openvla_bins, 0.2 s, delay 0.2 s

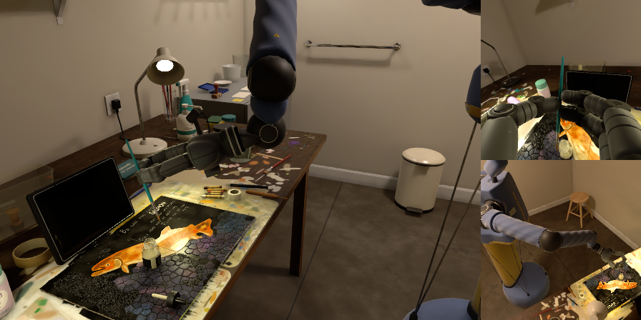R -197 30 713, -94 34 4, -2 -18 98, 0, tips 0 -13 158, 15 9 159, -15 9 159. Camera 521, -1 -92 -40

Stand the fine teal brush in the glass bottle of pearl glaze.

124 136 126 141 121 138 0 128 128 128 128 128 128 128 128 128
